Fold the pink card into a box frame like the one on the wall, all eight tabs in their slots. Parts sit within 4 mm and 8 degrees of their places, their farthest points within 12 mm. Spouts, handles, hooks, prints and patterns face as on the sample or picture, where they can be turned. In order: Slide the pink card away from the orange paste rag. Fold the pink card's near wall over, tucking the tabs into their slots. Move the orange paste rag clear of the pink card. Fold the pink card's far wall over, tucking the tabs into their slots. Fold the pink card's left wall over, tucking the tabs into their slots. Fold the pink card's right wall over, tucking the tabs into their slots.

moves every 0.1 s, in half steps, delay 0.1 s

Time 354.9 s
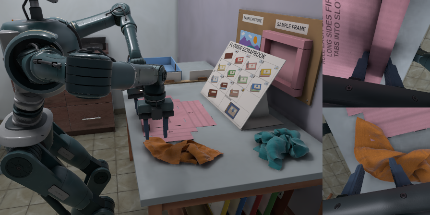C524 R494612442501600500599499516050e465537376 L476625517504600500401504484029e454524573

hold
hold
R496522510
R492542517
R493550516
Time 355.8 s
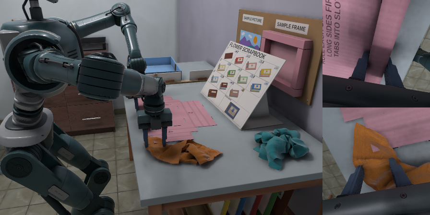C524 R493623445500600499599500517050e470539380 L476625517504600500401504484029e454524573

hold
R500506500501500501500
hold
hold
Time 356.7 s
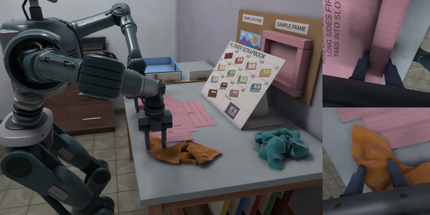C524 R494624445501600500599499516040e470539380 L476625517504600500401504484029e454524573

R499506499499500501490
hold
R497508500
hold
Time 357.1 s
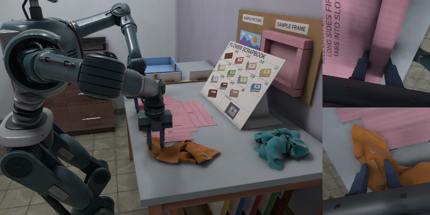C524 R494624445501600500599499516030e470539381 L476625517504600500401504484029e454524573

R497506500500500503490
hold
hold
R497508497500500503497
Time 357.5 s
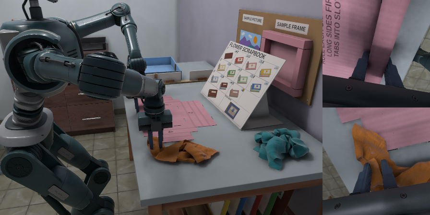C524 R494624445501600500599499516020e470539381 L476625517504600500401504484029e454524573

hold
hold
R499506499500500503492
hold
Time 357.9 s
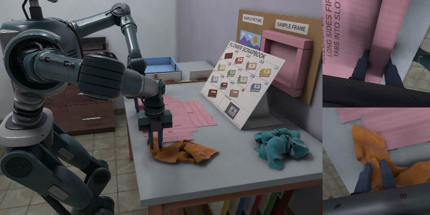C524 R494624445501600500599499516018e470539381 L476625517504600500401504484029e454524573

R499508499
hold
R499508499500500503495
R499506499500500503495
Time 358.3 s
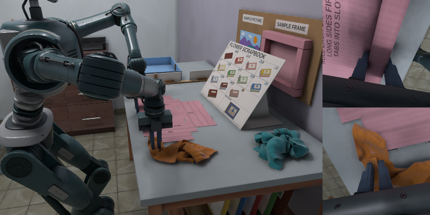C524 R494624445501600500599499516006e470539380 L476625517504600500401504484029e454524573

hold
R499508499499500501500
hold
hold
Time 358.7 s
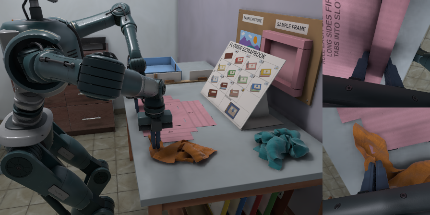C524 R494624445501600500599499516002e470539380 L476625517504600500401504484029e454524573

hold
R499506499
hold
hold
R499508499
hold
hold
R499506499
hold
hold
R499508499
hold
hold
R499506499
hold
hold
R499508499
hold
hold
R499506499
hold
hold
R499508499
hold
hold
R499506499
hold
hold
R499508499
hold
hold
hold
R499506499
hold
hold
R499508499
hold
hold
R499506499
hold
R499508499
hold
hold
hold
R499506499
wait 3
R500498497
R500494494
R503494489
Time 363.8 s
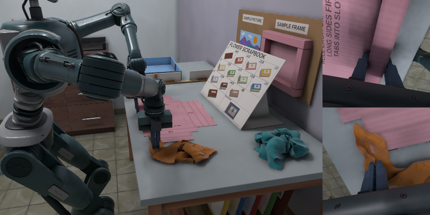C524 R493624445500600500599500516002e470539380 L476625517504600501401504484029e454524573

R504494482
R505494474
R505496472
R508496469
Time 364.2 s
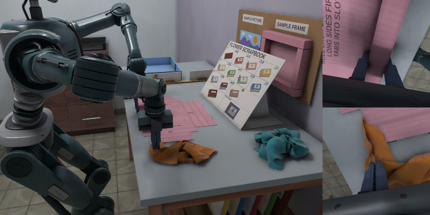C524 R494622441500600500599500516002e467539377 L476625517504600501401504484029e454524573

R508498469
R506500473
R504502479
R504502487
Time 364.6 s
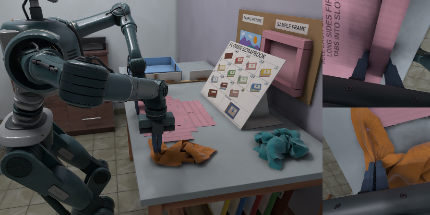C524 R495622435500600500599500516002e462540373 L476625517504600501401504484029e454524573

hold
hold
hold
R496496496
R490490493
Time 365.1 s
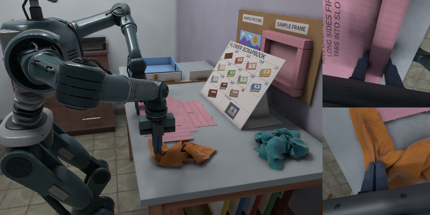C524 R495622434500600501599500516002e461540372 L476625517504600501401504484029e454524573

R484486490
R483486486
R483484483
R484484482
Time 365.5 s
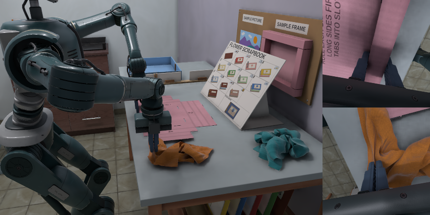C524 R492619432500600501599500516002e457541370 L476625517504600501401504484029e454524573

R487486479
R490490476
R492492476
R495492479
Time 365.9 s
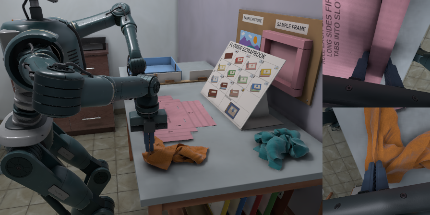C524 R489616429500600501599500516002e451542366 L476625517504600501401504485029e454524573

R498494482
R501498484
R503500491
hold
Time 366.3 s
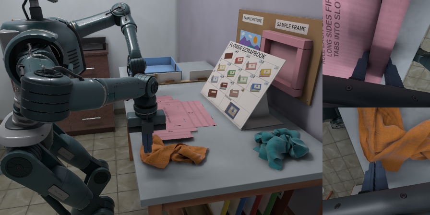C524 R488615424500600500599500516001e447543364 L476625517504600501401504485029e454524573

hold
hold
L501500501500500500500
hold
hold
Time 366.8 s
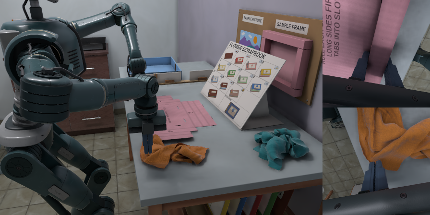C524 R488615424500600500599500516001e447543364 L476625517504600500401504485029e454524573

L500502500
hold
R499500507500500500540 L500506500
R499500524500500500540 L500514500
